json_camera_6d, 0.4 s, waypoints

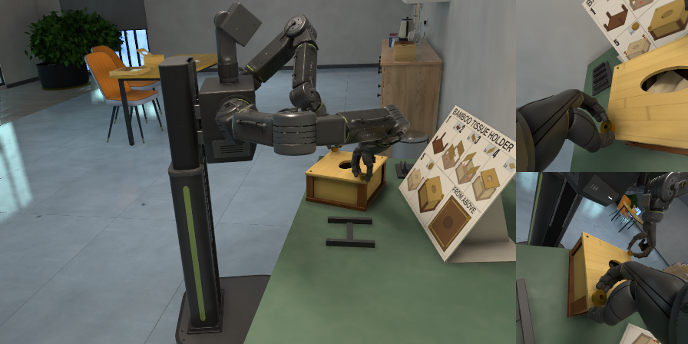R 296 10 1235, 7 93 37, -37 -32 87, 31, tips 12 17 104, 20 61 105, 5 61 105, -8 34 55, -18 33 50. L 256 -88 1463, 7 93 37, -99 11 -7, 21, tips 14 -22 104, 19 -50 100, 5 -61 105, -8 -34 54, -18 -33 48. Base. Camera 592, -6 -93 -37
{"right": {"position": [0.296, 0.010, 1.235], "rotation": [-0.927, 0.193, -0.321, -0.369, -0.322, 0.872], "gripper": 0.031, "thumb": [0.012, 0.017, 0.104], "index": [0.020, 0.061, 0.105], "middle": [0.005, 0.061, 0.105], "ring": [-0.008, 0.034, 0.055], "little": [-0.018, 0.033, 0.050]}, "left": {"position": [0.256, -0.088, 1.463], "rotation": [0.107, 0.357, -0.928, -0.992, 0.107, -0.072], "gripper": 0.021, "thumb": [0.014, -0.022, 0.104], "index": [0.019, -0.050, 0.100], "middle": [0.005, -0.061, 0.105], "ring": [-0.008, -0.034, 0.054], "little": [-0.018, -0.033, 0.048]}, "base": [0.000, 0.000, 0.000]}

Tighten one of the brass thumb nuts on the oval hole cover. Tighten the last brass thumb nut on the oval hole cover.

{"right": {"position": [0.298, 0.011, 1.236], "rotation": [-0.927, 0.192, -0.322, -0.369, -0.322, 0.872], "gripper": 0.018, "thumb": [0.012, 0.023, 0.104], "index": [0.020, 0.053, 0.105], "middle": [0.005, 0.053, 0.105], "ring": [-0.008, 0.034, 0.055], "little": [-0.018, 0.033, 0.050]}, "left": {"position": [0.258, -0.081, 1.469], "rotation": [0.110, 0.365, -0.924, -0.992, 0.098, -0.080], "gripper": 0.018, "thumb": [0.012, -0.022, 0.104], "index": [0.020, -0.054, 0.105], "middle": [0.005, -0.053, 0.105], "ring": [-0.009, -0.034, 0.056], "little": [-0.018, -0.033, 0.050]}, "base": [0.000, 0.000, 0.000]}
